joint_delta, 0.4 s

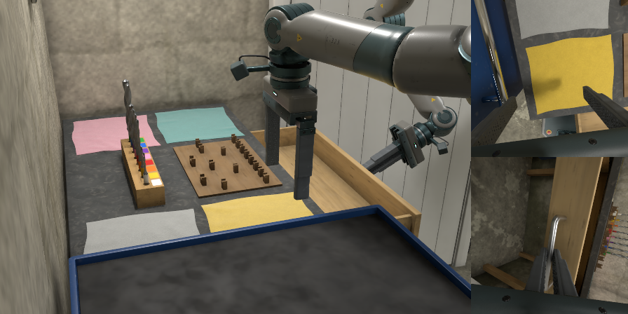R joints 15 37 -124 90 -66 -85 42, 241 -214 722, 85 22 -47, 45 12 88, 12. L joints 46 45 -64 108 60 -92 70, 531 262 954, 0 0 -100, 25 -97 0, 128. Torso joints 916. Camera 656 1120 1378, -4 -91 -41, -100 4 -1

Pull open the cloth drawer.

R488502499499490491507488
